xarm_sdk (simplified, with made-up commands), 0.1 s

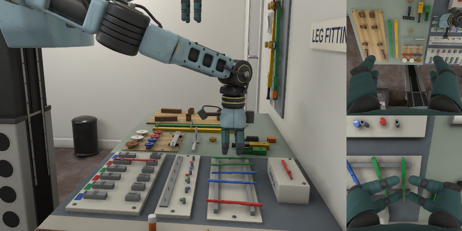R 558 -113 12, 0 0 -100, 0 100 0, 14, tips 19 -15 109, 19 15 109, -19 15 109, -19 -15 109. L 434 126 382, 0 0 -100, 0 -100 0, 112, tips 19 66 131, 19 -66 131, -19 -66 131, -19 66 131. Base. Camera 515 -957 316, -13 97 -23, 99 13 -1
right.set_servo_cartesian([558.5, -112.9, 11.6, 179.9, 0.0, 179.9])
right.set_gripper_position(106)
right.move_thumb(18.6, -15.3, 109.2)
right.move_index(18.6, 14.9, 109.5)
right.move_middle(-18.6, 14.8, 109.4)
right.move_ring(-18.6, -15.0, 109.4)
left.set_servo_cartesian([434.1, 125.8, 381.7, -180.0, 0.1, 0.0])
left.set_gripper_position(850)
left.move_thumb(18.6, 66.1, 131.0)
left.move_index(18.6, -66.1, 131.0)
left.move_middle(-18.6, -66.1, 131.0)
left.move_ring(-18.6, 66.1, 131.0)
base.move(0.0, 0.0, 0.0)

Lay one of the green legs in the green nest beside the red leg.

right.set_servo_cartesian([558.0, -113.7, 7.7, 179.9, 0.0, 179.9])
right.move_thumb(18.6, -15.3, 109.1)
right.move_index(18.6, 15.0, 109.4)
right.move_middle(-18.6, 14.0, 109.3)
right.move_ring(-18.6, -14.5, 109.3)
left.set_servo_cartesian([434.1, 125.8, 381.7, -179.9, 0.1, 0.0])
base.move(-0.1, 0.0, 0.0)
